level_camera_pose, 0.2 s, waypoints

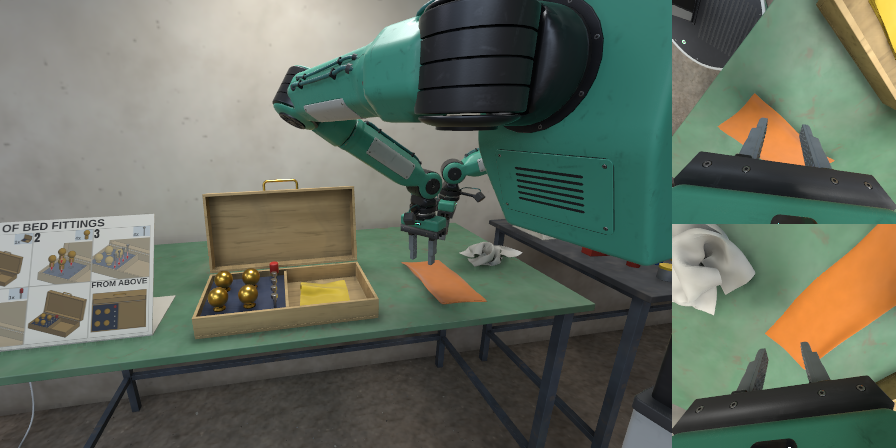R 350 374 1053, -5 100 5, -41 3 -91, 46. L 231 371 854, 5 100 5, -71 0 71, 45. Base. Camera 494, -1 30 95, 100 2 0
R587593513495600505459503409046 L558593464505600505429500571045 B500500500

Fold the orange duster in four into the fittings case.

R591593509493600504472502404046 L557592468506600505440500580045
